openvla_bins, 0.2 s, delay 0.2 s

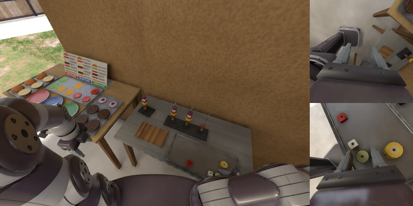R 397 452 773, -49 13 86, 71 -52 48, 54. L -308 192 539, 0 68 73, 10 -73 68, 60. Base. Camera 908, 0 -68 -73

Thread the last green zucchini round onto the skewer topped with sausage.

128 128 128 128 128 128 98 128 128 128 128 128 128 163 128 128 128
